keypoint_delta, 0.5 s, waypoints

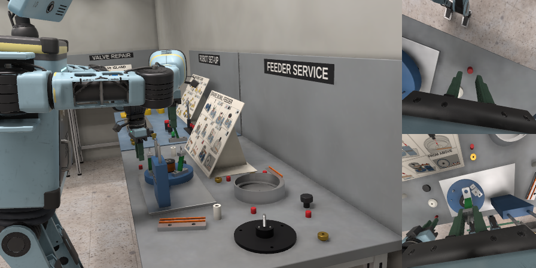R -115 274 1264, -1 100 -1, 27 0 -96, 19. L -274 440 1446, 0 100 0, -39 0 92, 31. Base. Camera 494, -2 24 97, 100 6 0

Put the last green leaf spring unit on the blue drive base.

R476558571515500484485500520 L500501501500500500501500500 B501500500
